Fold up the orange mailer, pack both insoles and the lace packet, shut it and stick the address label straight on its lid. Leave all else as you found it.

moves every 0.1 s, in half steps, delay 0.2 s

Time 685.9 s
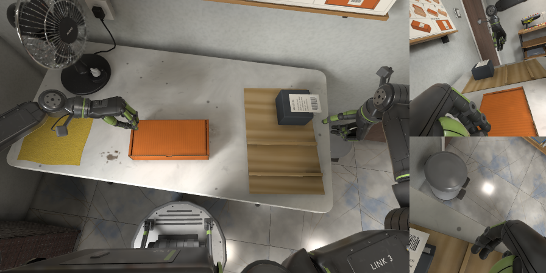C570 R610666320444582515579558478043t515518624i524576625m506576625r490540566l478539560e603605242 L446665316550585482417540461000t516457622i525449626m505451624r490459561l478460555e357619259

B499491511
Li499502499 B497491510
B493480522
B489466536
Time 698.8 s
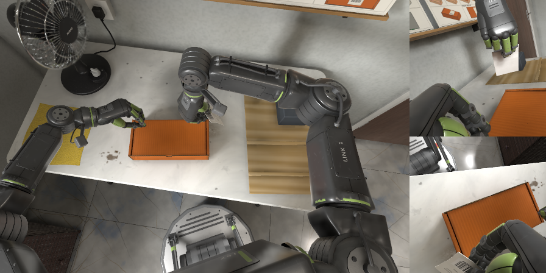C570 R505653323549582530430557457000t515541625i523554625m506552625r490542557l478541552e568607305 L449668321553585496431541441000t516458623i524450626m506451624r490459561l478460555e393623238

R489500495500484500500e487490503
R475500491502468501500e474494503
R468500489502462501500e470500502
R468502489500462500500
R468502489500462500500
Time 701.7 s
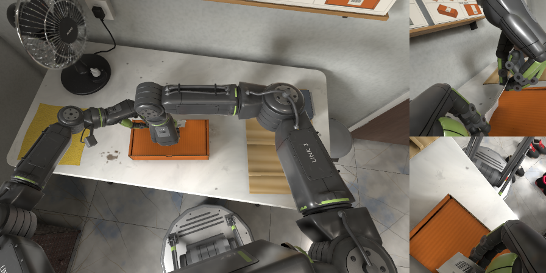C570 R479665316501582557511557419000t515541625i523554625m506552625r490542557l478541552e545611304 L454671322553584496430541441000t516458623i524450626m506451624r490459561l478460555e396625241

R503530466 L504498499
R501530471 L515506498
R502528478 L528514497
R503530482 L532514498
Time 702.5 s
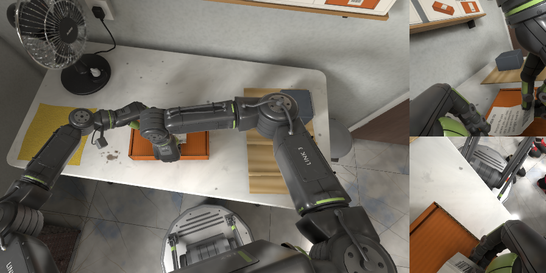C570 R479678307501582558511557419000t515541625i523554625m506552625r490542557l478541552e545618302 L460675322553584496430541441000t516458623i524450626m506451624r490459561l478460555e398628242

hold
L537514500
L570530502
L570532500
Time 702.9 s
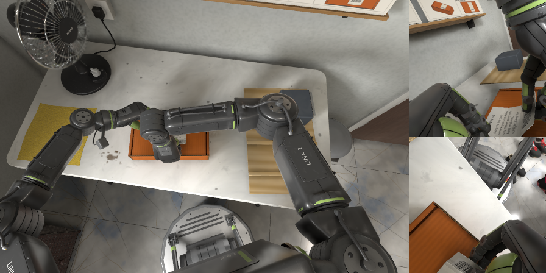C570 R479678307501582558511557419000t515541625i523554625m506552625r490542557l478541552e545618302 L462676322553584496430541441000t516458623i524450626m506451624r490459561l478460555e399629242

L550526499
L540522498
L535524495
L524524494i500504498m500499502
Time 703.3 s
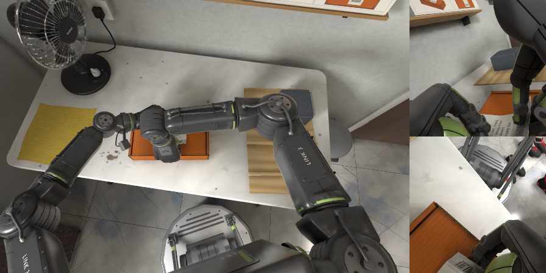C570 R479678307501582558511557419000t515541625i523554625m506552626r490542557l478541552e545618302 L474682323554584497431542441000t516459623i524450626m506454622r490459561l478460555e405633245

L517522492t502479490i496514494m499506499
Lt505461476i492524488m498514494r500500499
Lt508452463i490528483m497518489r500499498l500500498
Rt499505498i500498499m500496498 Lt508455465m498514492r500499497l500499498
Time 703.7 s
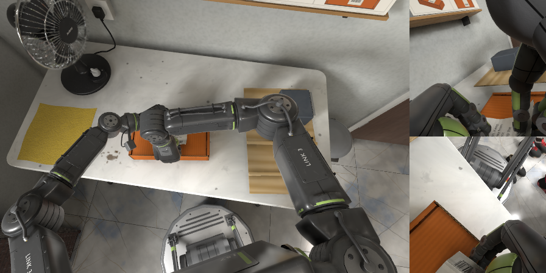C570 R479678307501582558511557419000t515541625i523554625m506552626r490542557l478541552e545618302 L477682324554584498431542441000t517455621i524451625m505460618r490459561l478460555e406634246

Rt500502500i500499500m500499500 Lt509458466
Rt500499500i500501500m500501500 Lt509461468r500499498l500499498
Rt500497500i500503500m500504500 Li491524485m498512493r500499498
Rt500495500i500505500m500506500
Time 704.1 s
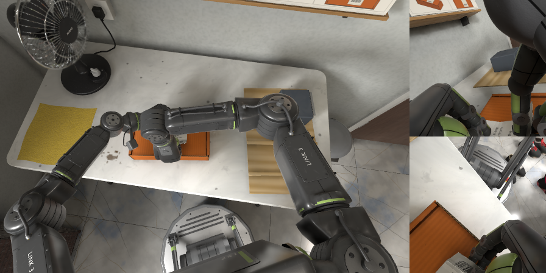C570 R479678307501582557511557419000t515540625i524554625m506552626r490542557l478541552e545618302 L477682324553585497431542442000t514449620i523455624m505463616r490458558l478459552e406634246

Rt500491500i500510500m500511500r500498503l500500502 Lt508464470i492522486m498511494r499499498l500499498
Rt500493500i500510500m500510500r500498504l501498505 Lt506469477i494519489m498508497r499499498
Ri500508500m500509500r500499503l500499504 Lt505475483i495516492m498505500r500499498l500499498
Ri500502500m500505499r500500502 Lt505481488i497512494m498502502r500499498l500499498
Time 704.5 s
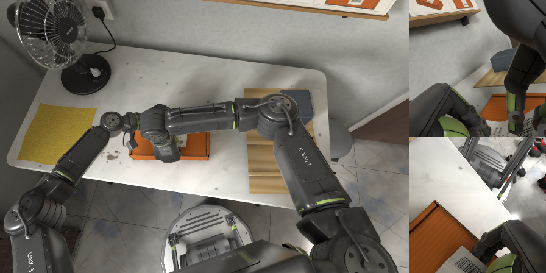C570 R479678307501582558511557419015t515533625i524563625m506561625r490541560l478541554e545618302 L478682324553585497430542442000t514449619i523455624m505463616r490457555l478458550e406634246

Ri500496500r500500502l500500502 Lt504488493i499509496m499498505r500499498
Lt503495496i502505498m498495507r500499498l500499498
Rm500498500r500500502 Lt502503499i504500500m497492509r500499498
Rt500501500m500496501r500500502l501500502 L501522488t500509502i501497501m496491509r500500501l501501501
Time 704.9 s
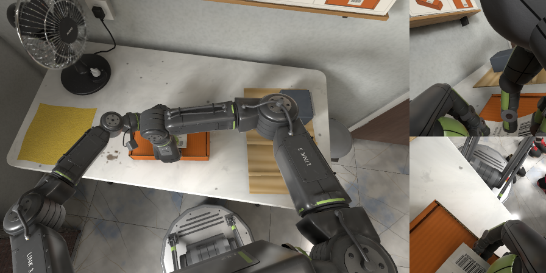C570 R479678307501582558511557419018t515531625i524563625m506566624r490541563l478540557e545618302 L477682324553585498431542442000t515449619i525455624m505462617r490456553l477456548e406634246

Rr500500502 Li501497501r500501503l501502504
Rr500500502 Lt499507502i501498501r500501505l501503505
R502496499l500499501 Lr500502505l501502505
R501494496
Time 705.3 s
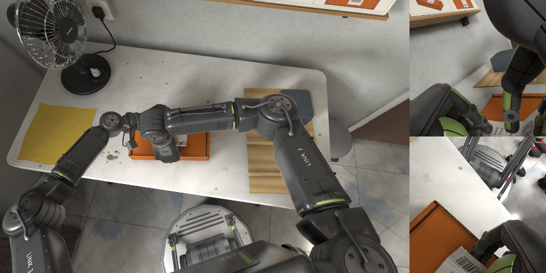C570 R479678307501582558511557419015t515532625i524562625m506562625r490541565l479540559e545618302 L477682324553585497431542442000t516451618i526452625m505462619r490457556l478458551e406633246

R502494494 Lr500501502
R502492494 Lt498507502
R502490494 Li501498501r500500501l500500501
R502490492
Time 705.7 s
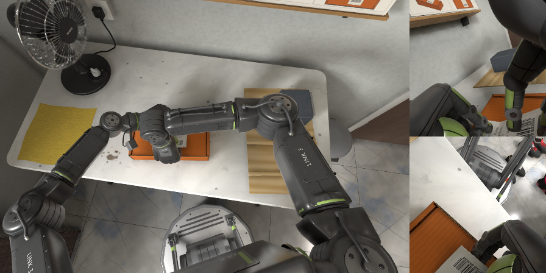C570 R479677306501582558511557419015t515532625i524562625m506562625r490541565l478539560e545618302 L477682324553585497431542442000t516451618i527452625m505463618r490459559l478459554e406633246

R502492492
R502492492 Lt498507501
R502492492
R502490492
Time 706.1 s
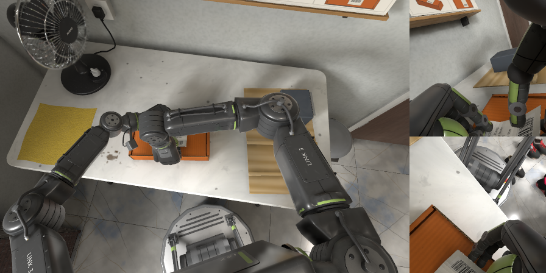C570 R479675304501582558511557419015t515532625i524562625m506562625r490541565l478539560e545617302 L477682324553585497431542442000t516452618i528450626m505463618r490459560l478459555e406633246

R500484492
R501478488 Li500501500
R502472484
R502470484
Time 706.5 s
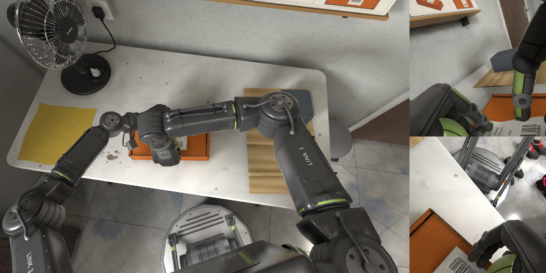C570 R479672302501582558511557419015t515532625i524562625m506562625r490541565l478539560e545616302 L477682324553585497431542442000t516453617i528450626m505463618r490459560l478459555e406633246

R501480490 Lt497505502
hold
hold
hold
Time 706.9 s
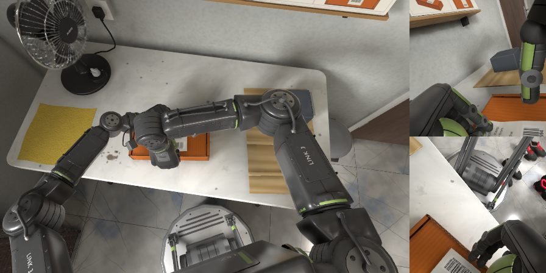C570 R479668300501582558511557419015t515532625i524562625m506562625r490541565l478539560e544614303 L477682324553585497431542442000t516454617i528450626m505463619r490459560l478459555e406633246

hold
hold
R502500501
Li499501500
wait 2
R537486500t500488500i500511501m500511500 L501502490e494494498
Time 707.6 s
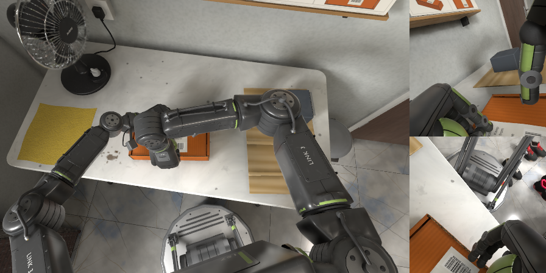C570 R479668300501582558511557419015t515532625i524562625m506562625r490541565l478539560e544614303 L477682324553585497431542442000t516454618i527450626m505463619r490459560l478459555e406633246

R575474499t500476500i500523501m500523500 L498484485500500500500e483484493
R590472497t500472500i500527500m500527500 L504486462500500500500
R589476493 L507496444498500499500i500499500m498495502
R586480488t500490499e583486499 L504512453t500492499i498504499m499502498r500500501
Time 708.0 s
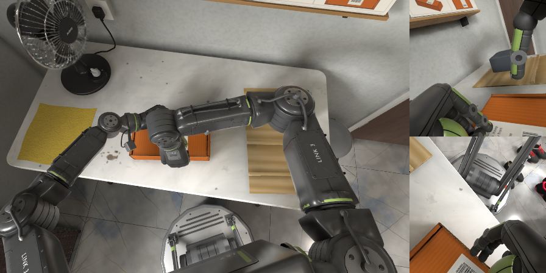C570 R491664300501582558511557419054t515513625i524582626m506582626r490541565l478539560e557612304 L477680320553585497430541442000t515457619i527451625m502454626r490459560l478459555e402631244

R587484486 L500520477t504472487i493514494m499513490
R587486486 L500520492t508457471i491523487m499522482r500500499l501500499
R586486488 L502522494i493523486r500500497l501499498
R588488488 L502510492t504467476i499525487m494517487
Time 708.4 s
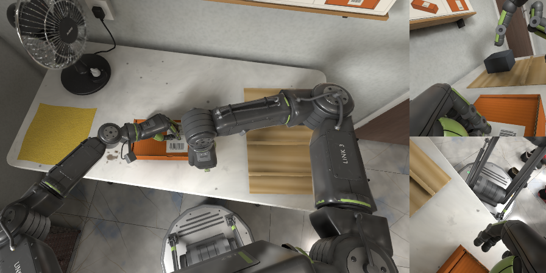C570 R510661297500582558511557419072t515503624i524590625m506590626r490541565l478539560e576610303 L477682314553585497431542441000t516453619i520448626m507453624r490459561l478459555e400633240

R580488486 L499500487t502475482i498520491m495513492r499499497l500499498
R548490490 L501490473t500482488i499515495m496510495r499499497l500500498
R516496496 L500484461t499489492i501512496m495504498
L497492458t497497496i502507498m495501501r500499498l500499498e477486479
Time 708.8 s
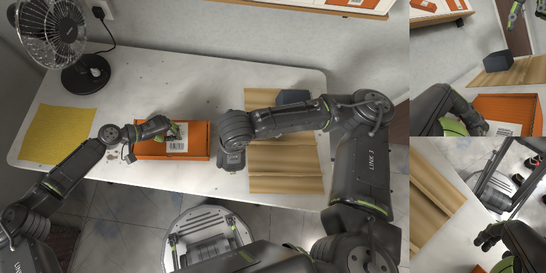C570 R527658295500582557510557418073t515503624i524590625m506590626r490541565l478539560e592608298 L478681312553585496430541441000t517451619i523447626m507455623r490458557l479458552e398632239

L498506460t496506499i499498500m495497502r500499498l500499498
L500516475t498511502i500495501m499495503
L500522492r500500501l500501501
L501520496m500496503r500501503l501502503
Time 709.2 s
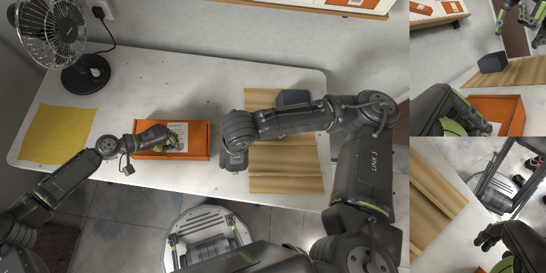C570 R526658295501582557511557418073t515503624i524590625m506590626r490541565l478539560e592608298 L478682304553585497431541441000t514453616i526452625m503454624r490457555l478458550e394631234

L499520496m500496503r500501504l501502504
Lr500501504l501501503
Lt498505502
L501514496t498506502i502495501m499496503l500500501
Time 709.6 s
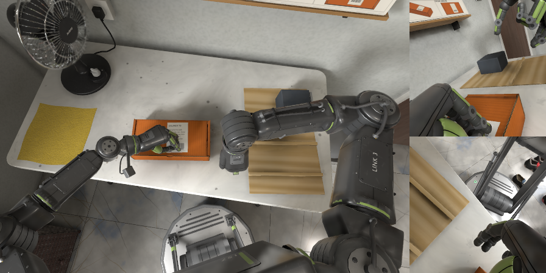C570 R526658295501582557511557418073t515503624i524590625m506590626r490541565l478539560e592608298 L478682304553585497431542442000t515455617i525452625m504454623r490458559l479460553e394632234

L498488493t498514504i504487503m500487505r500500502l500500502
L490462489t497531505i505471504m498471506r500501504
L477446479498500499500t499539503i503457502m499465502r500501505
L460452464t500532501i500468501m501469499r500501505l500500502
L450464456t501518500i499478499m502480497r500500502e463470453
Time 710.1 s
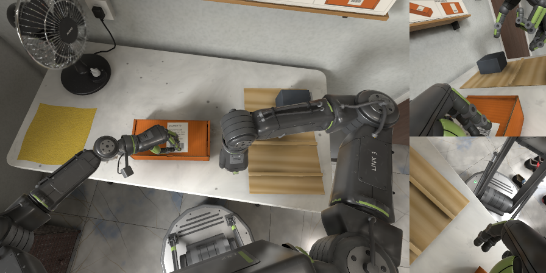C570 R526659296501582557511557418073t515503624i524590625m506590626r490541565l478539560e592608298 L476677303553585496430541441024t512475622i528436629m503435629r490459562l478460555e391627232

L444468454t501506501i497489498m503490498r500500501
L444470454t501501501l500500502
L445470456t501499501i498495498m501499499
L446470455i499496498m501500499
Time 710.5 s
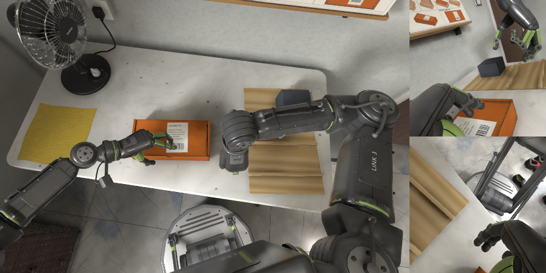C570 R526658295501582557511557418073t515503624i524590625m506590626r490541565l478539560e592608298 L464669294553585496430541441075t513499623i526409628m505410626r490460566l478460557e383621219

L444470452i499496498l501501501
L444470454i500497498
L446470455t501499501i499497497
L446472455e488468445
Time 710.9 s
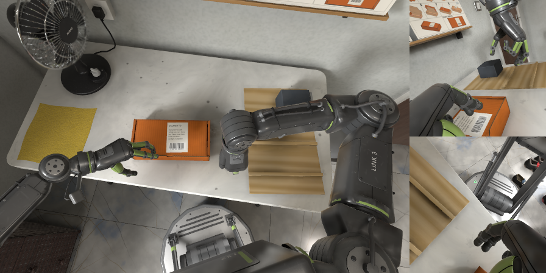C570 R526658295501582557511557418073t515503624i524590625m506590626r490541565l478539560e592608298 L452663283553585496430541441074t514498623i524409628m506409626r490460566l478460559e378616205

L449472458
L469482475i500501499
L492494492
hold
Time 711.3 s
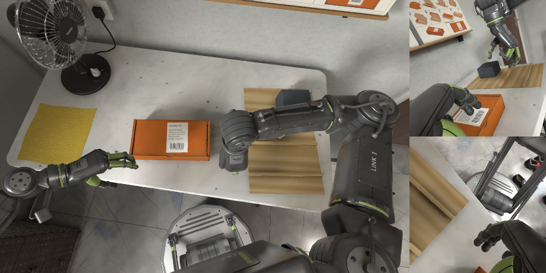C570 R526658295501582557511557418073t515503624i524590625m506590626r490541565l478539560e592608298 L440657274553585496430541441074t515497624i524407625m506409625r490460566l479461559e376610194

hold
hold
hold
hold
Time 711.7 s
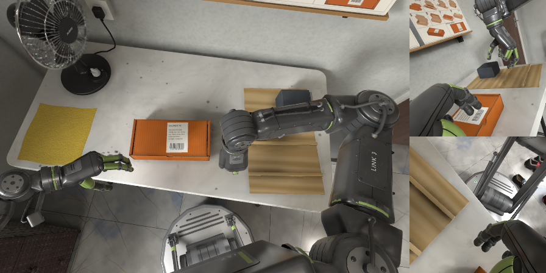C570 R526658295501582557511557418073t515503624i524590625m506590626r490541565l478539560e592608298 L440657274553585496430541441073t515497624i524409626m506409625r490460566l479461559e376610195

L502498499
hold
hold
hold
